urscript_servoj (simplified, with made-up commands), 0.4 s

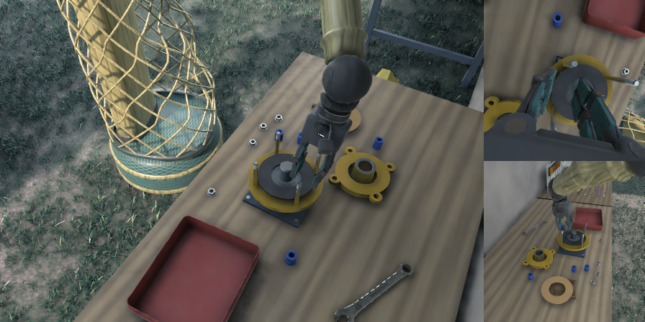R joints 97 3 -59 80 -119 53 40, 673 -737 135, -16 -19 -97, -93 35 9, 38. Torso joints 767. Camera 627 -1288 815, -12 63 -77, 98 18 0
servoj([1.6983, 0.0605, -1.0375, 1.3942, -2.0734, 0.9274, 0.7040])
rq_move(168)
set_torso([0.767])

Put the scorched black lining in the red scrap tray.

servoj([1.6850, 0.0635, -1.0310, 1.3879, -2.0648, 0.9192, 0.7052])
